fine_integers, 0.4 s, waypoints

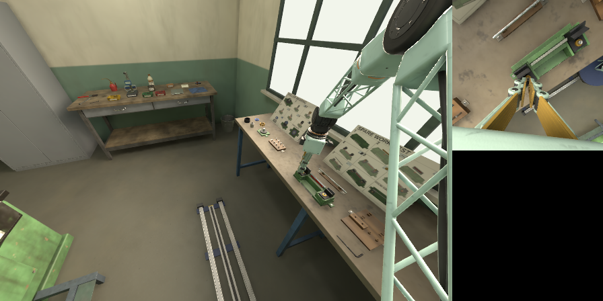R 827 173 78, -1 0 -100, -100 -7 1, 7. Base. Camera 55 252 728, 68 38 -63, 49 -87 0
82717,17289,7765,22935,-21377,-42,733,0,0,0

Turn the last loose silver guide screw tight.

82513,17158,7760,25040,-18983,-67,2233,9,-4,-1
